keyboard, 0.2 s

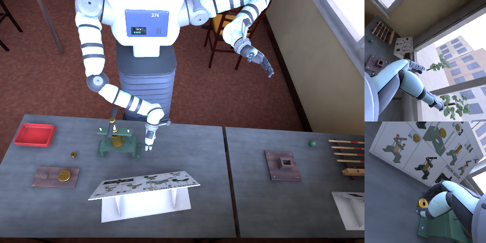R -34 1021 498, 0 100 0, -25 0 -97, 19, tips 12 24 104, 20 54 105, 5 56 105. L 342 477 567, -11 -17 -98, -92 -35 17, 81, tips 13 10 103, 18 -89 104, 3 -89 105. Base. Camera 1094, 11 83 54, 99 -13 0

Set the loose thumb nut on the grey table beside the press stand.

R> f30 s1 x15
